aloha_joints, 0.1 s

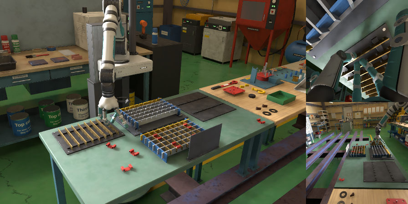R joints 35 37 106 0 38 55, 485 -300 34, 0 0 -100, -1 -100 0, 14, tips 0 -15 147, 113 -36 129, 8 12 147, -8 12 147, -112 -37 129. Torso joints 721. Base. Camera 1586 -851 703, -73 55 -41, 59 81 3
[0.617, 0.638, 1.846, 0.003, 0.659, 0.958, 0.09, 0.000, -0.015, 0.147, 0.113, -0.036, 0.129, 0.008, 0.012, 0.147, -0.008, 0.012, 0.147, -0.112, -0.037, 0.129, 0.721, 0.000, 0.000, 0.000]

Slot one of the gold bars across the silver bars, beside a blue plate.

[0.619, 0.664, 1.840, 0.003, 0.639, 0.957, 0.02, 0.000, -0.011, 0.147, 0.113, -0.036, 0.129, 0.006, 0.008, 0.147, -0.006, 0.008, 0.147, -0.112, -0.037, 0.129, 0.721, 0.000, 0.000, 0.000]
